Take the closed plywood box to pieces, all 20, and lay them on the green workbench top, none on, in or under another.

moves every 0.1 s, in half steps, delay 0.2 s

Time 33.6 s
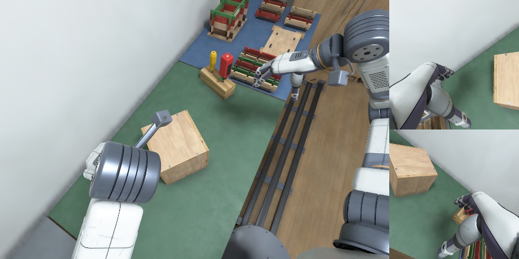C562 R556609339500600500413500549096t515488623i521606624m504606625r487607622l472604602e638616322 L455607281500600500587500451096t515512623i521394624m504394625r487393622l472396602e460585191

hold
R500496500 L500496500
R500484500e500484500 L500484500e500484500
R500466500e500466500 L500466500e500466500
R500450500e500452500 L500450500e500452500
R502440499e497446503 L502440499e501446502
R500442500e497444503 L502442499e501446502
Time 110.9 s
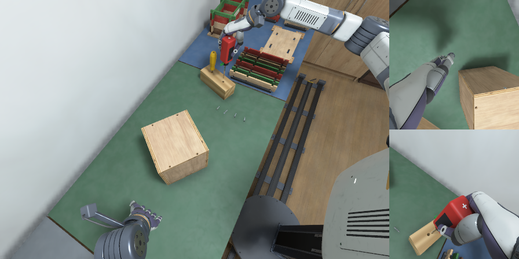C562 R532633415490599488407495538031t533525623i519576625m503567625r488567622l473569609e634598380 L466644274535546582540414532029t556396574i527357597m504347602r482355597l461380588e489609165

R498512489
R500516487
R499516490
R500516494
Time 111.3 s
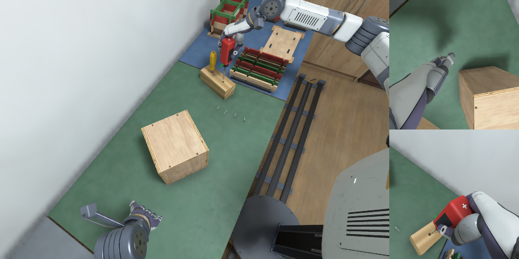C562 R532636413490599489408495538031t533525623i519576625m503567625r488567622l473569609e635598380 L466645274535546582540414532029t556396574i527357597m504347602r482355597l461380588e489609165

R500520497t493535486
R499526498
R500534500
R502544499
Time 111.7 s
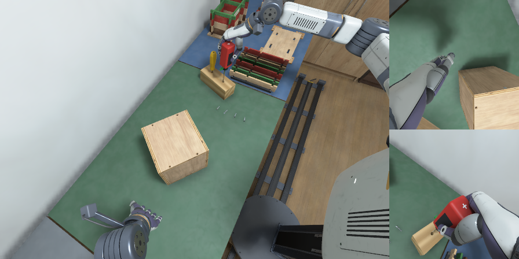C562 R532640413490599489408495538032t532525623i519576625m503568625r488567622l473569609e635599379 L466645274535546582540414532029t556396574i527357597m504347602r482355597l461380588e489609165

R502564499
R503580500t488535486
R495562507
R500526503
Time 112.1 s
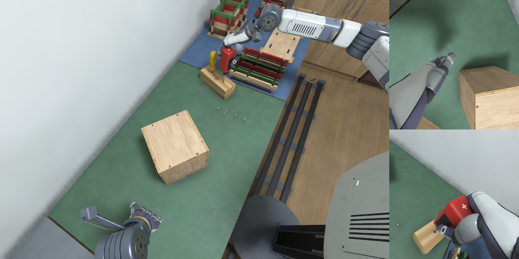C562 R532649412490599488407495538032t531525623i518576625m503568625r488567622l473569609e635602379 L466645274534546582540414532029t556396574i527357597m504347602r482355597l461380588e489610165

hold
Rt495536485
hold
Rt498536485m501485494
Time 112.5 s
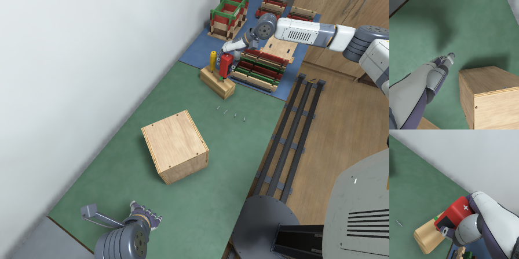C562 R532653412490599488407495538034t526525623i519576625m503570626r488567622l473569609e635603378 L466644274534546582540414531029t556396574i527357597m504347602r482355597l461380588e489609165

hold
R500498500t499528490i501483496m501489496
Rt499510498i500494499m501497499
Rt499499500i500501500m500501500r500501500l500501500
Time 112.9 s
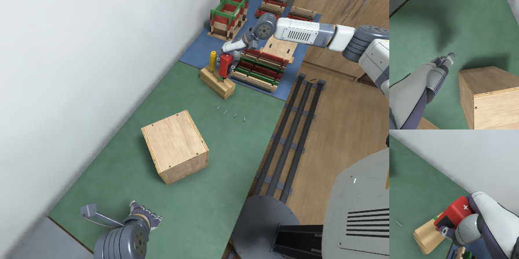C562 R532653413490599488407495538033t528525623i519576625m503569625r488567622l473569609e635603378 L466644274535546582540414532029t556396574i527357597m504347602r482355597l461380588e489609165

Rt498497500i500503500m500504500r500504500l500504500
Rt499496500i500505500m500505500r500506500l500506500
Rt493483500i501516500m500516500r500514500l500518500
Rt490484500i501512500m501513500r500514500
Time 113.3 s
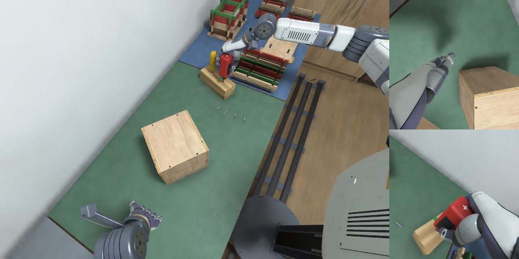C562 R532653413490599489408495538044t527520624i519581626m503575626r488572622l473575610e635603378 L466644274535546582540414532029t556396574i527357597m504347602r482355597l461380588e489609165

Rt491490500i502504499r500512500
Rt494499501i501495500
R500500500
Rt498501500
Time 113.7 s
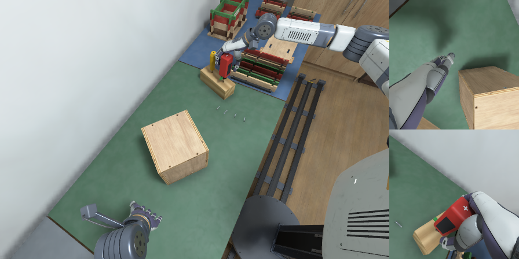C562 R532653413490599489408495538065t516507625i520587625m504586626r488586622l473588609e635603378 L466645274535546582540414532029t556396574i527357597m504347602r482355597l461380588e489609165

hold
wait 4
R500496500
R500476500
R500452500
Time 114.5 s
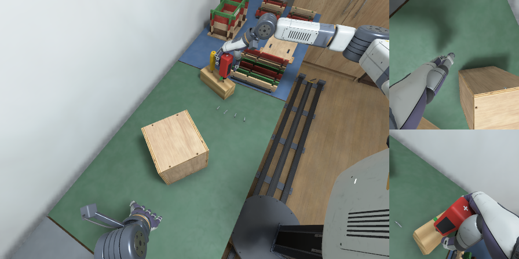C562 R532653413490599488408495538064t515507624i520586626m504586626r488587622l473588609e635603378 L466644274535546582540414532029t556396574i527357597m504347602r482355597l461380588e489609165

R500430500
R500420497
R499404496498504501500
R495400488496508501500
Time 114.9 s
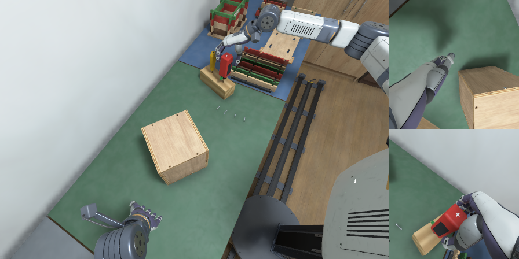C562 R532641413490599489408495538064t515507624i520586626m504586626r488587622l473588609e635600379 L466644274535546582540414532029t556396574i527357597m504347602r482355597l461380588e489609165

R491424474489518502500
R486460459480526501500 L500500503
R484490448474532504500 L495502515501508502500
R481498448474534504500 L488504529503516503500
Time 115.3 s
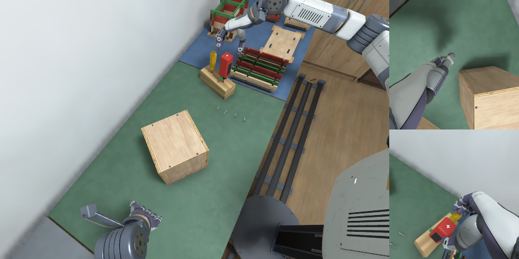C562 R530627407486597482413497550064t515507624i520586626m504586626r488587622l473588609e635597380 L466644274535546582540414531029t556396574i527357597m504347602r482355597l461380588e489610166

R483502446474534504500 L479506550505526503500
R483502449474534504500 L474506562507532505500
R484504448474534504500 L472508572507538505500
R483502446474534504500e500502500 L470508573507540508500
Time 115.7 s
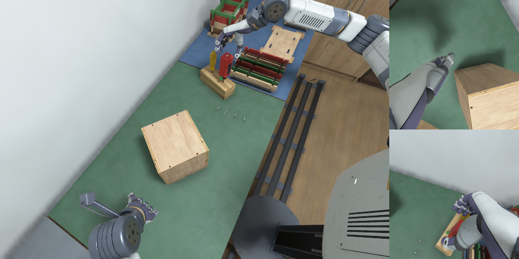C562 R526626396478593470427505568064t515507624i520586626m504586626r488587622l473588609e635597380 L462645283548544576547414521029t556396574i527357597m504347602r482355597l461380588e486612174

R484502445474534504500e496502501 L470508576507540508500
R483500446475534505500 L472508574507538508500
R483502446474534504500 L472508572507536508500
R483504443474536504500 L474508568507534508500
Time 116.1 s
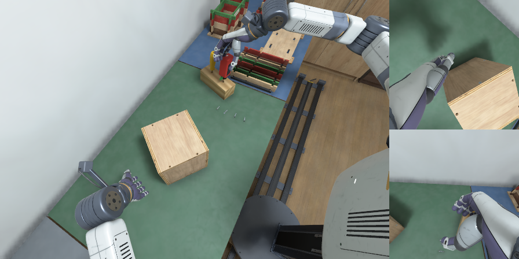C562 R523626385468586461443515581064t515507624i520586626m504586626r488587622l473588609e635598380 L457647297564544563554416504029t556396574i527357597m504347602r482355597l461380588e482613193

R484506445474536504500 L479506555505528506500
R484510445474534504500 L486504539504520505500
R484516445474534504500 L493502519
R484520442474534504500 L497500505501504502500
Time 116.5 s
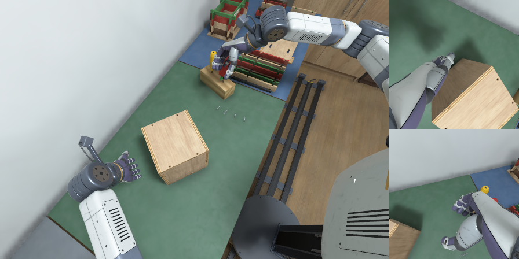C562 R520627376458579457460526588064t515507624i520586626m504586626r488587622l473588609e632601380 L454648306573544553556417492029t556396574i527357597m504347602r482355597l461380588e481611209

R484524442475534505500 L499500498
R484528442474534504500
R483530443474534504500
R483530443474534504500
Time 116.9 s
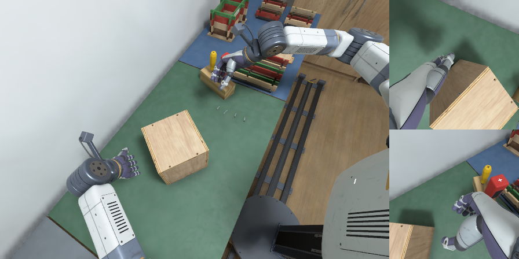C562 R516631365445571455479540589064t515507624i520586626m504586626r488587622l473588609e628607378 L454648306573544552556418490029t556396574i527357597m504347602r482355597l461380588e481611211

R483528443474536504500
R483526443474534504500 L500500500
R484528442474534504500
R484528442475534505500
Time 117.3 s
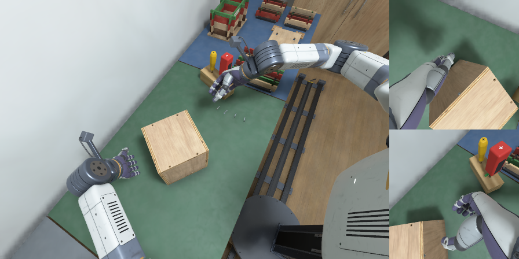C562 R512637353432560458499556583064t515507624i520586626m504586626r488587622l473588609e622616376 L454648307573544552556418490029t556396574i527357597m504347602r482355597l461380588e481611211

R484530442477534504500e464546473
R483528443476534502500e460546471
R483528441474534504500e459556461
R483528441474534504500e460578442
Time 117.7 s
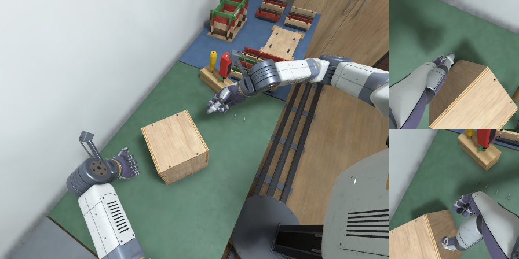C562 R509641344423553465513567573064t515507624i520586626m504586626r488587622l473588609e615625371 L454648307573544552556418490029t556396574i527357597m504347602r482355597l461380588e481610211

R484526442475534505500e460588423
R486524446479532503500e465582419
R488520455481526503500e473564431
R490514469486518502500e480542449
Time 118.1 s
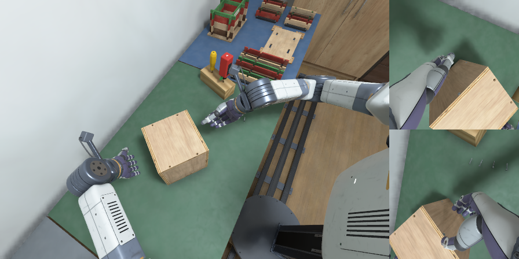C562 R506646333415546474526579556064t515507624i520586626m504586626r488587622l473588609e607640358 L454648307573544552556418490029t556396574i527357597m504347602r482355597l461380588e481611211

R494510484e491524471
R499504496
hold
hold
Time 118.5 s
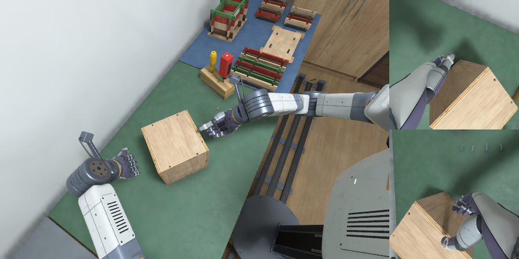C562 R504648330413544479530582549064t515507624i520586626m504586626r488587622l473588609e605646351 L454648307573544552556418490029t556396574i527357597m504347602r482355597l461380588e481611211

hold
Rt505503501i501504500
Rt529517500i502518497m500510501r500504500l500501500
Rt550542487i503534490m500533498r499517500l498504498
Rt549563469i504543480m500554486r497535493l493519490
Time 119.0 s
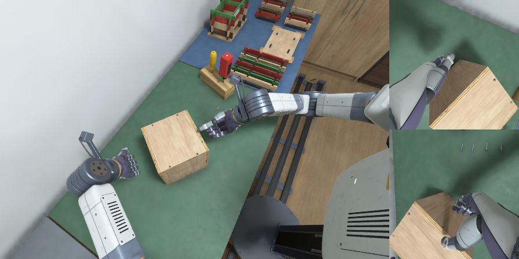C562 R504648330413544478529582549064t519509625i521588626m504587626r488587622l473589609e605646351 L454648307573544552556418490029t556396574i527357597m504347602r482355597l461380588e481611211

Rt519571456i504534480m501548481r496547480l490527483
Rt490556462m501527484r496538476l489530476
Rt483532478i501508493m500510491l493518483
Ri501505495m500507492l497510489
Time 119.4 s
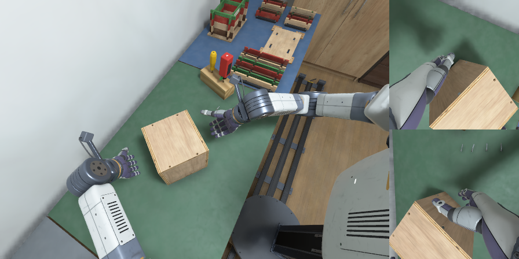C562 R504648330413544478529582549043t573582589i526636605m504644611r484632610l465609599e605646351 L454648307573544552556418490029t556396574i527357597m504347602r482355597l461380588e481611211

Rt494504499l499503496
R492508497t496502500i500501498r500501500l499502497e494508487 L505508503
R478520490i500501499m500501499l499502497e485522468 L518520508
R460536481t501500500i500502498e475538437 L533540514
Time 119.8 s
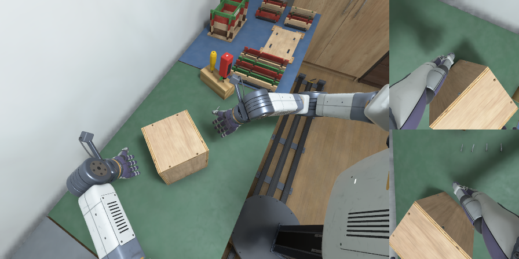C562 R504648330413544478529582549029t557603575i527642599m504653602r482645597l461620589e605646351 L454648307573544552556418490029t556396574i527357597m504347602r482355597l461380588e482611211

R442552473l500503497e466550411 L545556519500498500500
R434556470e458550396 L554558522
R434548470l500502497e457532416 L556546525
R444530475t498501500l499502497 L549524524
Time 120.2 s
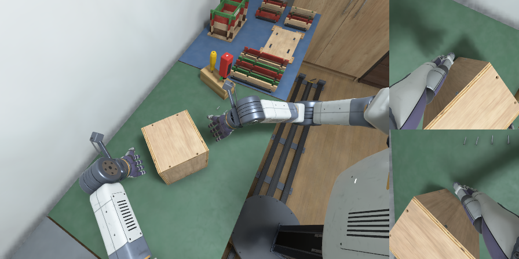C562 R494657325413544478529582549031t557603575i527644597m504653602r482645598l460622587e599654336 L462657310573544553556418491029t556396574i527357597m504347602r482355597l461380588e484616210

R453514479 L541510520
R464504483l499502497 L533504517
R471498488t501500500 L526500512
R481498490 L523500509l499498497
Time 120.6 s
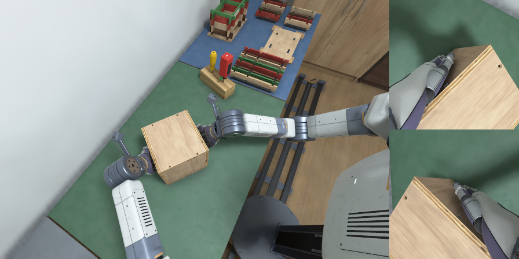C562 R486661321413544478529582549030t556604575i527644597m504653602r482645598l460622587e591655329 L469661314572544553557418491029t556396574i527357597m504347602r482355597l461379588e485619210

R482498489t499500500l500501498 L522500510
Rt497501500 Ll499498497
L523500512r500500501l499499497
Rt498500501i500497503l501501498 Lr500501501l499499497
